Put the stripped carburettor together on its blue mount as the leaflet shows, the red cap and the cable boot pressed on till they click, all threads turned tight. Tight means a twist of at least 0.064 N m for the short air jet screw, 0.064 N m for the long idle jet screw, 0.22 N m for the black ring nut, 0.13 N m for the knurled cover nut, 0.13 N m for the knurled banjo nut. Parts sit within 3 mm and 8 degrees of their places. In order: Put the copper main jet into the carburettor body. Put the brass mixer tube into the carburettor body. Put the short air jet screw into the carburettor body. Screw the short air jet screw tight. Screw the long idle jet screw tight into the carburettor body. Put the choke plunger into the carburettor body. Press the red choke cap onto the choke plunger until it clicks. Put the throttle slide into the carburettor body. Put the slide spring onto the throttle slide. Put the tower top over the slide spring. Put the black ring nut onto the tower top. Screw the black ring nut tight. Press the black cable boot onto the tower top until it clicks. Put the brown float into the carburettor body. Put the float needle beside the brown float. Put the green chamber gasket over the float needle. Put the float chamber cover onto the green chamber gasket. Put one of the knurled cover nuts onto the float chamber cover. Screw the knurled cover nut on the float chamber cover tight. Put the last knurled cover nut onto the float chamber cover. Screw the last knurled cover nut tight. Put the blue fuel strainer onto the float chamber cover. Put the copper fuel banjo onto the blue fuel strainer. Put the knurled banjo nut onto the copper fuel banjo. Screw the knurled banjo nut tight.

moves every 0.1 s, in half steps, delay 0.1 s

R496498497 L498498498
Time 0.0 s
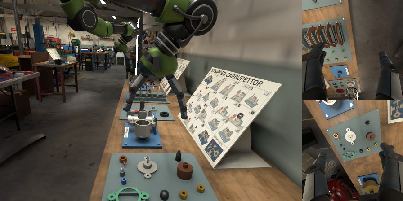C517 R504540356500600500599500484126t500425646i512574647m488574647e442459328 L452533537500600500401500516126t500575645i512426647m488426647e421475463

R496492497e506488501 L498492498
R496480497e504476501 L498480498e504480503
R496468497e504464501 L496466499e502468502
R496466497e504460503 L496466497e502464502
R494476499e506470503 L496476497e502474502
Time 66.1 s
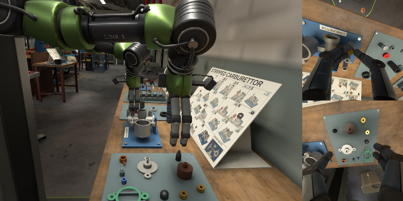C517 R516549348500600500506500400099t500441645i512557647m488557647e432488346 L483564427500600500472500596006t500510645i512489647m488484646e416489454

Lt500489494i500508496
Lt500493497i500506498m500505499
Lt500493497
L502498498500514500500t500491496i500507498m500507498
L502498498498556500500t500489495i500508497
L504498498498598500500
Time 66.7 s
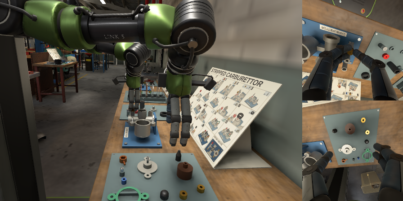C517 R516549348500600500506500400099t500441645i512557647m488557647e432487346 L483564427500600500477499597003t500509645i512490646m488487646e415489455

L504498498498624500500
L504498498500632498500m500506498
L502498496500634498500
L500498496500634498500
L498498496498634498500i500511495m500501499
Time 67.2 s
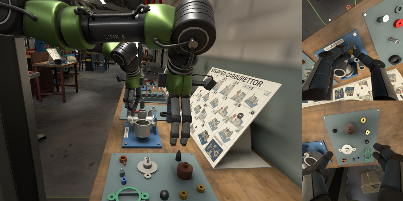C517 R516549348500600500506500400099t500441645i512557647m488557647e432488346 L485564427499600500565501576002t500509645i512488647m488492645e403489463

L496498498498630498500
L494498498498620498500i500511496m500500499
L492498500498608498500
L494498500498584496500i500513495m500496501
L494496502498548496500
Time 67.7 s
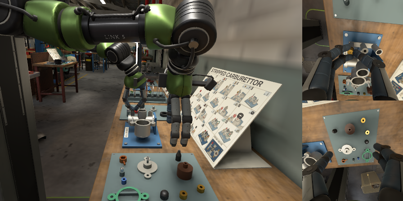C517 R516549348500600500506500400099t500441645i512557647m488557647e432488346 L485564426498600500600502492000t500508644i512487647m488497642e394487467

hold
hold
hold
L496498504500502500500t500491496i500511496m500495502
Lt500497499i500504499m500498501
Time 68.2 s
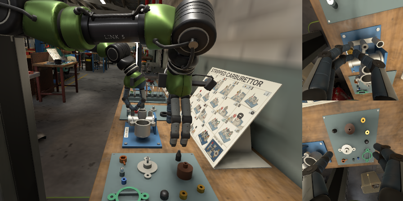C517 R516549348500600500506500400099t500441645i512557647m488557647e432488346 L485564425500600500598500479000t500508644i512486647m488497642e393487467

Lt500501500i500499500m500499500
Lt500502500i500498500m500498500
L496498504t500503500i500497500m500496501
L496498504m500495501
Lm500494502
Li500500499m500494502
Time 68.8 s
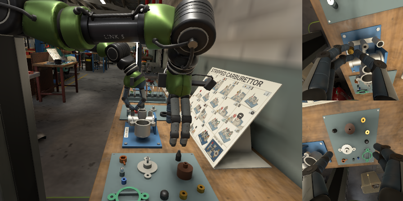C517 R516549348500600500506500400099t500441645i512557647m488557647e432487346 L485563426500600500598500479005t500512645i512483647m488497640e392487467

Lm500493502
Li500501500m500493503
L496500504500496500500m500492503
L496500506500466500500m500492503
L496500506500434500500m500491504
L496500506502406500500m500491504
L496502506502386500500
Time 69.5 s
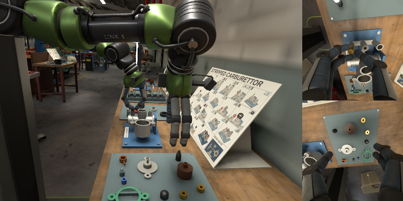C517 R516549348500600500506500400099t500441645i512557647m488557647e432487346 L485563426499600499600501504006t500512645i512484647m488495641e395488467

L496502506502374500500m500492504
L496502506502368500500
L496500504502366500500
L496498504502366500500t500500499m500501500
L496498502502384500500m500505498
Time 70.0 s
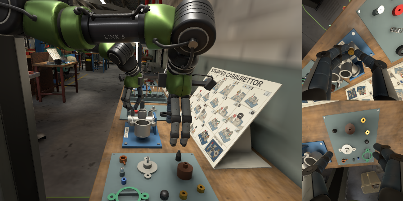C517 R516549348500600500506500400099t500441645i512557647m488557647e432488346 L484564427500600499550501586010t500513645i512484647m488486645e407489460

L496500502502426500500m500506498
Lt500498501i500506499m500495502
hold
Li500506499m500495502
Lt500499500i500501500m500499501
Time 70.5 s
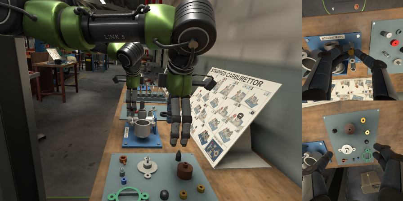C517 R516549348500600500506500400099t500441645i512557647m488557647e432488346 L484564427501600500509500600008t500511645i512488647m488484646e412489457

Lt500495497i500504498m500505499
L500500500t500493496i500506497m500507498
L500500500500518500500
L502498498500562500500t500492497i500507498m500506498
L502498498500606500500t500490496i500508497m500506498
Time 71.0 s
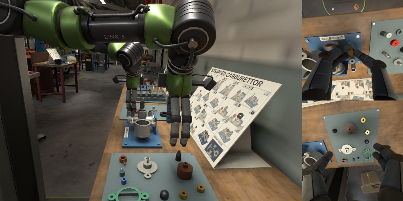C517 R516549348500600500506500400099t500441645i512557647m488557647e432488346 L484564427500600500516500599005t500510644i512489646m488487646e410489458

L502498498500630500500t500488495i500509497m500507498
L502498496500638500500t500486493i500510496m500507497
L500498496498640498500t500485493i500512495m500509496
L498498498498622498500t500484492i500513494
L498496500500576496500
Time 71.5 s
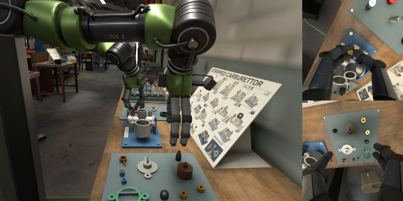C517 R516549348500600500506500400099t500441645i512557647m488557647e432488346 L485564426498600500592502539001t500509644i512489646m488492644e398488466

L496496502500534496500i500515493m500504497
Lm500505497
hold
hold
Lt500486493i500515494m500504498
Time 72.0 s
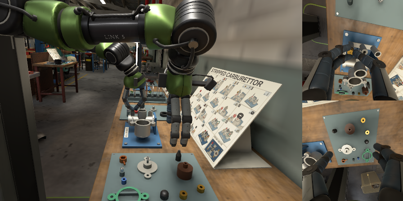C517 R516549348500600500506500400099t500441645i512557647m488557647e432488346 L485564426500600500599500517000t500508644i512488646m488494644e396488467

Lt500494497i500508497m500499500
L496494502t500505501i500499500m500492502
Lt500510502i500495501m500489503
Lt500511502i500495500m500488503
Lt500507501i500496499m500489502
Li500498500m500495501
L498498502t500499500m500499500
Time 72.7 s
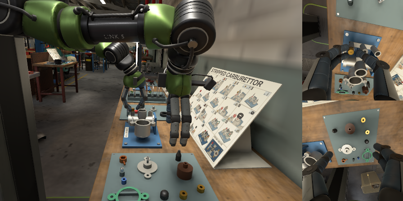C517 R516548348500600500506500400099t500441645i512557647m488557647e432487346 L485563426500600500599500516020t500519646i512482646m488481647e395488467

L495482512500498500500t500499500m500502500
L491468528500494500500i500501500
L479470561500486500500
L469482595500478500500
L462500618500472500500
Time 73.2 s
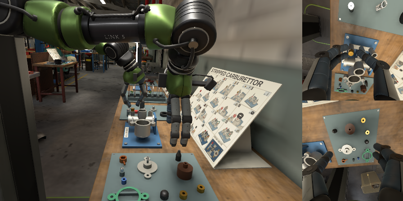C517 R516549348500600500506500400099t500441645i512557647m488557647e432487346 L483559433500600500598500522019t500518645i512482647m488483647e388486469

L462514620500470500500
L471532595502474500500
L483546563502480500500
L497550526
L502544502
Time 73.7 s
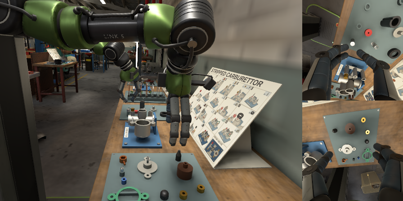C517 R516548348500600500506500400099t500441645i512557647m488557647e432487346 L476565455499600499591501540019t500518645i512482647m488483647e380484465

L504526492
hold
hold
hold
hold
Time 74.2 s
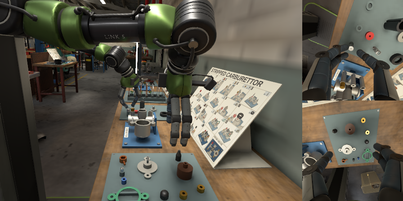C517 R516548348500600500506500400099t500441645i512557647m488557647e432487346 L477569454500600500591500541019t500518645i512482647m488483647e382485465

L498512500
L496524500
L496530500
L498526500
hold
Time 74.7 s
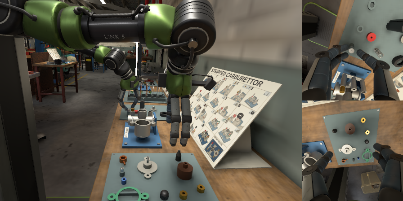C517 R516549348500600500506500400099t500441645i512557647m488557647e432487346 L477574454500600500591500541019t500518645i512482647m488483647e383485465

L498506502
hold
Lt500496500i500504500m500505500
Lt500495500i500505500
Lt500495500i500505500m500506500
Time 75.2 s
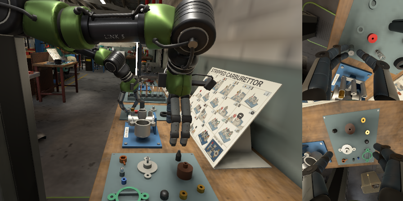C517 R516548348500600500506500400099t500441645i512557647m488557647e432487346 L477575454500600500591500541015t500516645i512484647m488485647e383485465

Lt500495500i500505500m500506500
Lt500495500i500505500m500506500
Lt500499500i500505500m500501499
Lt500498500i500501500m500503499
Lt500495498i500503499m500505498
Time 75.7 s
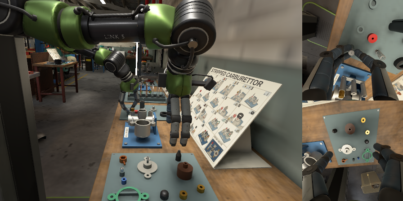C517 R516549348500600500506500400099t500441645i512557647m488557647e432487346 L477575454500600500591500541006t500513646i512490647m488489647e383485465

Lt500491496i500505497m500508497
Lt500493497i500504498m500507498
L498496500
L498486500
L498474500m500507497
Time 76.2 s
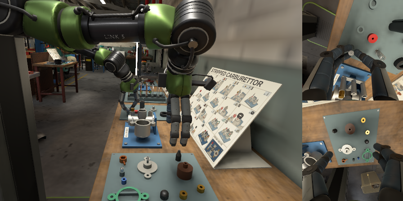C517 R516549348500600500506500400099t500441645i512557647m488557647e432487346 L477575454500600500591500541004t500511645i512490647m488489647e383485465

L500460500
L500456500
L498466500
hold
hold
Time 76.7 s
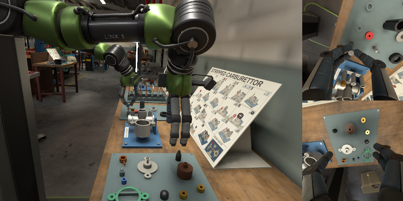C517 R516548348500600500506500400099t500441645i512557647m488557647e432487346 L477567454500600500591500541004t500511645i512490647m488490647e381484466

hold
L504490492500494500500
L511478481500484500500
L528464455500468500500
L542456430498450502500
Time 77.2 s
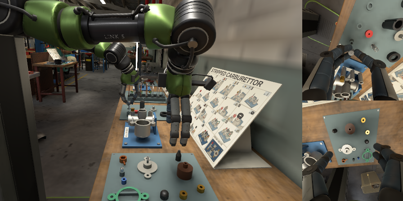C517 R516548348500600500506500400099t500441645i512557647m488557647e432487346 L479564451500600500587500549004t500511645i512490647m488490647e384485467

L557454409498436502500
L561458401498430502500t500493497i500505498m500508497
L555472409498434502500t500492497
L544484426498446502500i500506498
L526496453500466502500
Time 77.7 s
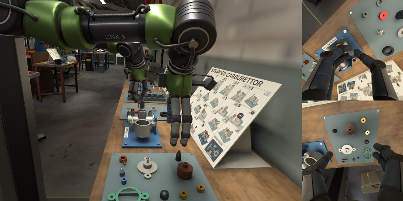C517 R516549348500600500506500400099t500441645i512557647m488557647e432487346 L492556431499600498553502585003t500511645i512491646m488490647e408489460

L513504477500482502500
L502506492t500493497i500504498
Lt500495498m500507498
hold
hold
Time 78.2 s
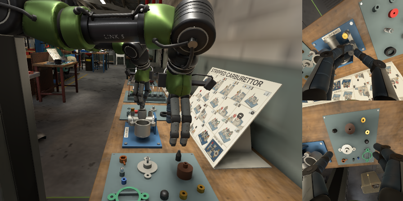C517 R516548348500600500506500400099t500441645i512557647m488557647e432488346 L493557428499600498546502589004t500511645i512491646m488490647e412489457

L498502500t500494498i500503499
L498506500
L498508500
L498508502
hold
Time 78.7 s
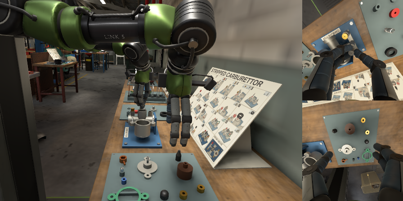C517 R516549348500600500506500400099t500441645i512557647m488557647e432488346 L493559427499600498546503589004t500511645i512491646m488490648e413489457

hold
hold
L498508500t500493497i500505498m500508496
L498518500502500498500t500491496i500506498m500509496
L498524502t500490496i500506497
L498522502504508498500i500507497m500510496
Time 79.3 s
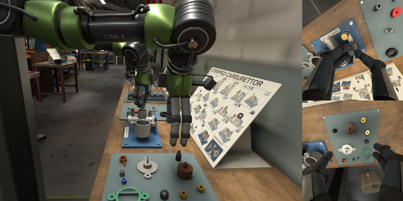C517 R516549348500600500506500400099t500441645i512557647m488557647e432488346 L493561428499600499546502589003t500511645i512491646m488490647e413489456

L500514500502548498500
L500508498500594498500
L500502498500624498500
L500500498500634498500t500489495i500508497m500511496
L500500498500624498500t500487494m500511495
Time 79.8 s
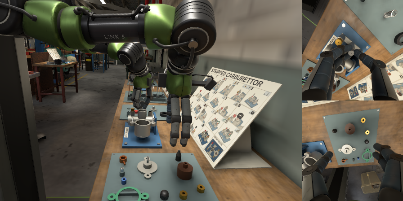C517 R516548348500600500506500400099t500441645i512557647m488557647e432487346 L494563427499600500587501549002t500511645i512491646m488491647e405489461

L498500498498610498500i500509496
L498498498498590498500t500491496i500506497m500508497
L498496498498558498500t500498499i500502499m500502499
L498492500498520498500t500501500i500499500m500499500
L498492502498470498500t500502500i500498500m500498500
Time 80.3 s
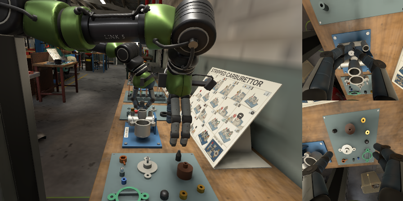C517 R516549348500600500506500400099t500441645i512557647m488557647e432488346 L494563427499600500598501480004t500511645i512491646m488490647e399488463

L498494502500432500500t500503500i500497500m500497500
L498496502500404500500t500504500i500496500m500496500
L500498502500384500500i500496500
L500498504502370498500t500495500i500504501m500506500
L500498504502364498500t500495500i500504500m500506499
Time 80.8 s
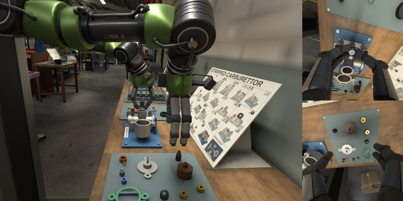C517 R516548348500600500506500400099t500441645i512557647m488557647e432487346 L493563427499600499591501542013t500516646i512486646m488486647e405489461

L498498504502380500500t500495500i500505500m500507499
L498500502502424500500t500499499i500501499m500503498
L498502502t500494497i500505498m500507497
Lt500490495i500509496m500510496
L498502502500516502500t500488495i500510496m500512496
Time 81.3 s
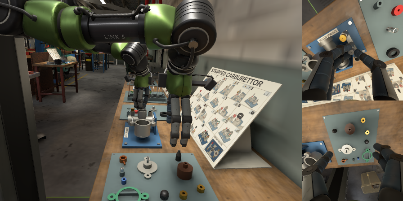C517 R516549348500600500506500400099t500441645i512557647m488557647e432488346 L494563428501600500547500589004t500511645i512490646m488490647e413489456

L500502500500562502500t500490496m500510496
L500500498500606502500t500492497i500507497m500508497
L500500498500630500500i500508497m500508497
L498500498498632498500t500490495i500509496m500509496
L498500498498620498500t500489495
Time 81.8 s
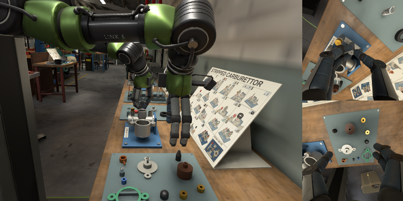C517 R516549348500600500506500400099t500441645i512557647m488557647e432487346 L494563427498600500590501543003t500511645i512491646m488491647e404489462

L498500498498608498500
L500498498498584496500t500494498i500504499m500505499
L500496500498548496500t500500501i500500501m500500501
L498496500500500498500t500502500i500498500m500498500
L498498502500452500500t500503499i500498499m500498499
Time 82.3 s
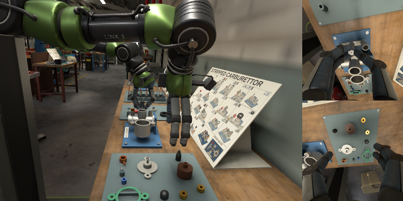C517 R516548348500600500506500400099t500441645i512557647m488557647e432488346 L494563427500600500598500480005t500512645i512490647m488490648e399488463

L498498504500420500500t500503499i500497499m500497499
L500498504500396500500i500497500m500497500
L498498504500378498500t500501501i500500501m500501500
L498498502500366498500t500497501i500503501m500505500
L498498502502364498500i500504501
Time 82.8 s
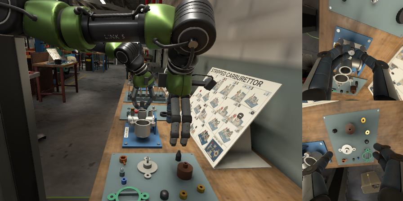C517 R516548348500600500506500400099t500441645i512557647m488557647e432487346 L494563427500600499587501549011t500515645i512487647m488487647e406489460

L498498502502396500500t500496500i500505500m500501500
L498500502502444502500i500501499m500500499
L498502502502480502500t500496498i500504498m500506498
L498502502500498502500t500492496i500507496m500510496
L500502500500534500500t500489495i500510496m500513495
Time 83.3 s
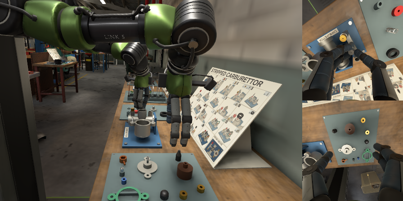C517 R516549348500600500506500400099t500441645i512557647m488557647e432488346 L493563428500600500546500589005t500511645i512490647m488489647e413489456

L500502500500582500500t500491496i500509497m500510496
L500500498500618500500t500493497i500507497m500508497
L500500498500634500500t500492497i500508497m500508497
L500500498500628498500t500490496i500509497m500509497
L500500498498616498500t500489495m500510496
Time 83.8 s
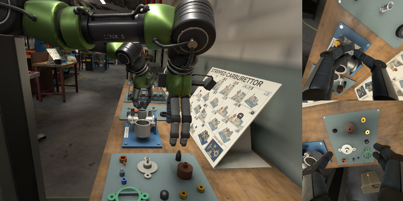C517 R516548348500600500506500400099t500441645i512557647m488557647e432487346 L494563427499600500594501535003t500511645i512491646m488491646e403489462

L498500498498600498500i500509496
L500498498498568496500
L500498500498534496500
Lt500491497i500507497m500508497
Lt500493497i500506497m500507497
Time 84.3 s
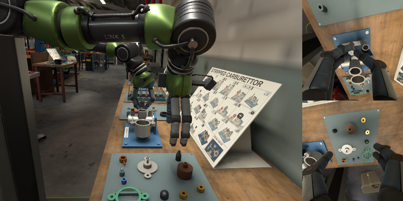C517 R516549348500600500506500400099t500441645i512557647m488557647e432488346 L494563427500600500598500478002t500511644i512492646m488491646e399488463

Lt500492497i500507497m500509497
Lt500493497i500507497m500508497
Lt500497499i500503499m500503499
L498496500500496500500t500501500i500499500m500499500
L498496502500468502500t500502500i500498500m500498500
L498496502500436502500t500503500i500497500m500497500
L498498502500408500500t500503500i500497500m500497500
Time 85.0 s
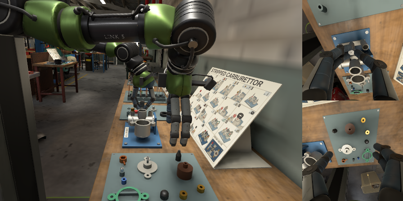C517 R516549348500600500506500400099t500441645i512557647m488557647e432487346 L494563427499600500599500489007t500513645i512490646m488488647e400488463

L498498504502388500500i500497500
L498498504502374498500t500496500i500505500m500506499
L498498504502364498500t500496500i500505500
L498498502502372500500i500505500
L498500502502414500500t500501500i500501500m500502499
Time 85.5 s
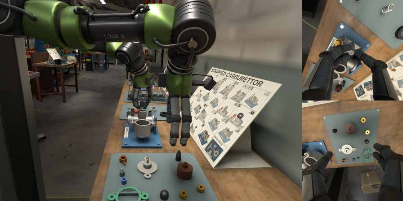C517 R516548348500600500506500400099t500441645i512557647m488557647e432488346 L493563427500600499568500573006t500512645i512491647m488488647e410489458

Lt500496498i500503498m500505498
L498502502t500491496i500507496m500509496
L500502502500508502500t500488495i500510496m500511495
L500502500500552502500
L500502498500598502500t500490496
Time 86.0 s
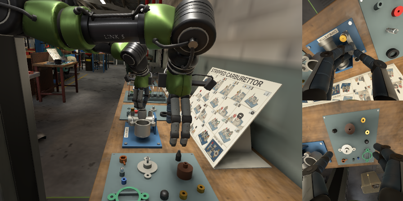C517 R516548348500600500506500400099t500441645i512557647m488557647e432487346 L494563428500600500550500587002t500510644i512492646m488490646e412489457

L500500498500628500500
L500500498498634500500
L500500498498624498500
L498500498498610496500
L498500498498588496500t500494498i500505498m500506498
